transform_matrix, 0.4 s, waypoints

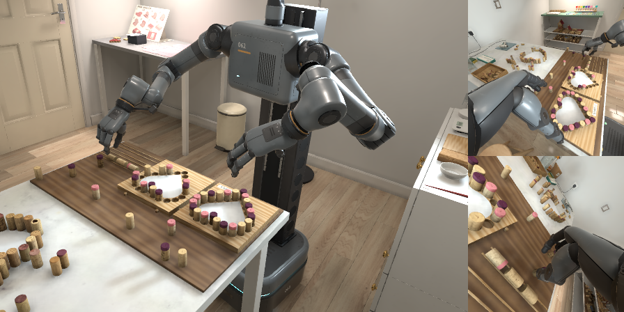R 562 -262 97, 13 -21 -97, 95 32 6, 21, tips 16 21 123, 26 72 125, 6 44 75, -13 40 67. L 512 329 282, -36 -36 -86, -82 57 10, 96, tips 17 13 122, 29 -106 123, 6 -107 125, -18 -107 121. Base. Camera 1107 771 675, -67 -58 -47, -68 74 6
right matrix: -0.293 0.947 0.134 0.562 0.925 0.316 -0.210 -0.262 -0.241 0.062 -0.968 0.097; gripper: 0.021; thumb: 0.016 0.021 0.123; index: 0.026 0.072 0.125; middle: 0.006 0.044 0.075; ring: -0.013 0.040 0.067
left matrix: -0.454 -0.817 -0.356 0.512 -0.742 0.568 -0.357 0.329 0.494 0.102 -0.863 0.282; gripper: 0.096; thumb: 0.017 0.013 0.122; index: 0.029 -0.106 0.123; middle: 0.006 -0.107 0.125; ring: -0.018 -0.107 0.121
base: 0.000 0.000 0.000

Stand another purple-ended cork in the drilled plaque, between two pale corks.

right matrix: -0.286 0.949 0.130 0.586 0.925 0.309 -0.223 -0.305 -0.252 0.057 -0.966 0.078; index: 0.026 0.073 0.125; middle: 0.006 0.044 0.074
left matrix: -0.454 -0.817 -0.357 0.512 -0.741 0.568 -0.357 0.329 0.495 0.103 -0.863 0.281
